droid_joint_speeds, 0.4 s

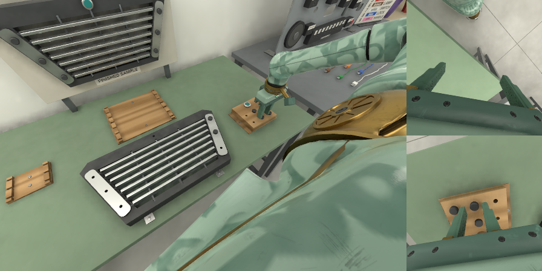R joints 36 100 -65 103 109 -65 33, 292 -566 57, 0 -1 -100, 17 98 -1, 32. L joints 69 82 -75 137 111 -102 106, 313 328 131, 1 0 -100, -33 94 0, 110. Torso joints 366. Base. Head -44 53. Camera 110 -52 545, 44 -42 -80, -69 -72 0

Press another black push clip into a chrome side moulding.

[-0.02, -0.05, -0.02, -0.04, -0.04, 0.04, -0.01, 0.71, 0.00, 0.00, 0.00, 0.00, 0.00, 0.00, 0.00, 0.00, 0.000, 0.000, 0.000, 0.000, 0.00, 0.00]
